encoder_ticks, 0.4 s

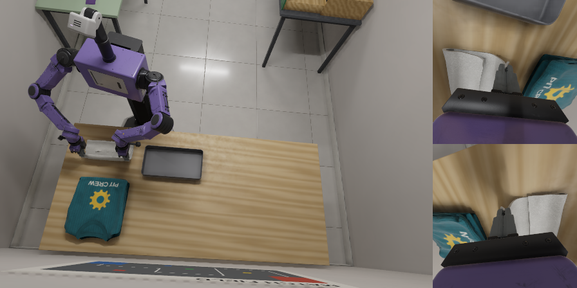R joints 46 39 113 108 -104 -100 -11, 487 -111 878, 25 6 -97, -94 -22 -26, 4. L joints 109 33 41 121 -98 -61 35, 429 154 878, 25 6 -97, 94 23 26, 4. Torso joints 822. Base. Camera 827 690 2479, -38 -1 -92, -27 96 10
2575,2489,3328,3279,865,911,1928,4,3292,2420,2511,3424,935,1353,2449,4,822,0,0,2048

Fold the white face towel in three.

2520,2583,3310,3429,719,985,1979,0,3294,2384,2493,3532,795,1248,2692,0,822,0,0,2048
